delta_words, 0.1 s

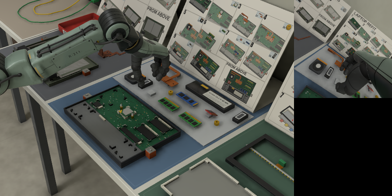R -10 731 1132, 1 100 4, 79 -3 61, 39, tips 20 25 149, 31 86 150, 8 82 150, -14 48 80. Base. Camera 790, -2 58 81, 100 3 0

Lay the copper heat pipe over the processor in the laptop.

R right 10 up 1 away 19 tipaway 0 close 14t500510500i500493500m500496500r500500499 B500500500
